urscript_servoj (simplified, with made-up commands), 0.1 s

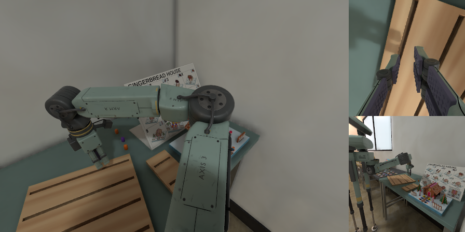R joints 36 110 -86 109 -75 90 135, 670 151 85, 7 -7 -100, -87 -48 -3, 21. Torso joints 612. Base. Camera 242 -20 539, 80 -19 -57, -23 -97 0
servoj([0.6241, 1.9187, -1.4999, 1.9090, -1.3050, 1.5671, 2.3566])
rq_move(210)
set_torso([0.612])
set_base([0.000, 0.000, 0.0000])

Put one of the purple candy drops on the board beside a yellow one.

servoj([0.5665, 1.8966, -1.5443, 1.7310, -1.3515, 1.5854, 2.1258])
set_base([0.000, 0.000, -0.0001])
